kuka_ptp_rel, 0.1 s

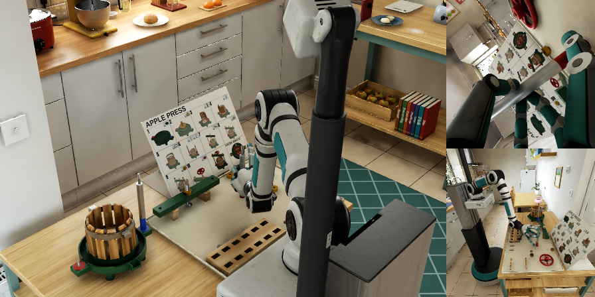R joints 34 66 101 0 -67 -90, 649 -403 122, 81 -56 -19, 57 82 0, 16, tips 0 -16 146, 89 -29 145, 9 13 145, -8 13 145, -89 -29 145. Torso joints 864. Base. Camera -493 864 1251, 60 -61 -52, -72 -70 0

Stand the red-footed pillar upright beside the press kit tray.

PTP_REL {A1 -0.01, A2 0.08, A3 -0.03, A4 0.01, A5 -0.04, A6 0.00}
GRIP(1.1)
